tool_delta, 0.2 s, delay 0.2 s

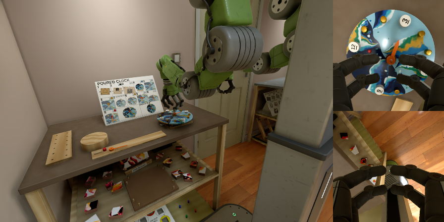R 386 260 1012, 0 100 0, 100 0 -6, 5, tips 18 -11 131, 18 10 131, -18 11 131, -18 -11 130. L 26 284 830, 13 98 14, 73 0 -68, 29, tips 19 23 130, 18 -22 131, -18 -22 131, -18 21 131. Base. Camera 1211, -2 34 94, 100 5 0

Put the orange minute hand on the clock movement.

R499499500500500500501t500500500i500500500m500500500r500500500 L408480492495507520501t500500500i500499500m500499500r500501500 B500500500
